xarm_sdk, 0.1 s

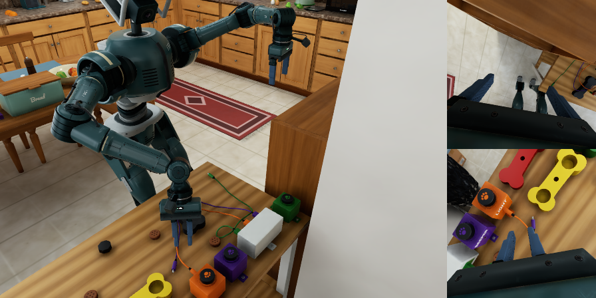R 538 -433 93, 24 -33 -91, -81 -58 -1, 27. L 526 207 364, 0 0 -100, 0 -100 0, 110. Base. Camera 951 -886 820, -43 70 -56, 85 52 0
right.set_servo_cartesian([538.2, -432.7, 92.8, -179.6, -23.9, -54.6])
right.set_gripper_position(207)
left.set_servo_cartesian([526.0, 207.0, 364.2, 180.0, 0.0, 0.0])
left.set_gripper_position(850)
base.move(0.0, 0.0, 0.0)

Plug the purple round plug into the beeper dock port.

right.set_servo_cartesian([523.3, -463.3, 77.8, -180.0, -24.9, -61.4])
left.set_servo_cartesian([526.3, 207.1, 364.2, 180.0, 0.0, 0.1])
base.move(0.1, 0.0, 0.0)
